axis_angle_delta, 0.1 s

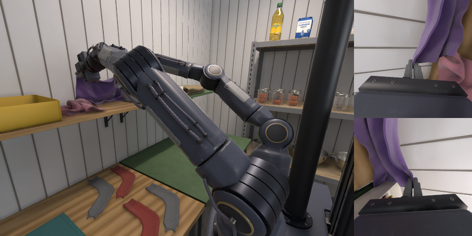R 816 -88 570, 95 -2 -32, 32 -1 95, 3. L 816 121 569, 95 0 -32, -32 0 -95, 3. Base. Camera 21 505 585, 55 -79 -27, -82 -57 1

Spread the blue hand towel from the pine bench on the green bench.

right position: -1.8 0.0 -1.7; rotation: 0.04 0.99 -0.17 5.9; gripper: 0.3
left position: -1.8 0.1 -1.7; rotation: -0.02 1.00 0.00 5.7; gripper: 0.3
base: 0.0 0.0 0.0
